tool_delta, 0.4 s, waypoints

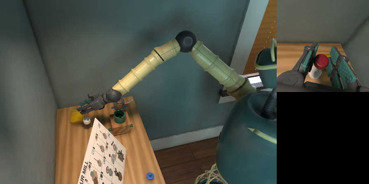R -334 913 955, -85 52 9, 10 0 99, 32. Base. Camera 1099, 0 64 77, 100 0 0

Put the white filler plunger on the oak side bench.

R451494502500500501491 B500500500
